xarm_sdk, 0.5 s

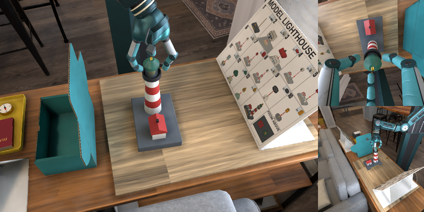R 160 -499 255, 3 -1 -100, -98 19 -3, 61, tips 0 -38 152, 35 20 152, -33 19 153. Base. Camera 343 -1026 792, -18 57 -80, 96 29 -1
arm.set_servo_cartesian([159.8, -498.9, 255.1, -178.5, 0.0, -101.2])
arm.set_gripper_position(353)
arm.move_thumb(0.0, -38.3, 152.2)
arm.move_index(34.8, 20.1, 152.4)
arm.move_middle(-33.4, 19.3, 152.6)
base.move(0.0, 0.0, 0.0)

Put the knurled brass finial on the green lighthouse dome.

arm.set_servo_cartesian([159.7, -498.8, 279.0, -178.5, 0.0, -101.2])
arm.set_gripper_position(351)
arm.move_thumb(0.0, -38.4, 152.1)
arm.move_index(33.6, 19.6, 153.0)
arm.move_middle(-33.5, 19.7, 152.5)
base.move(-0.1, 0.0, 0.0)
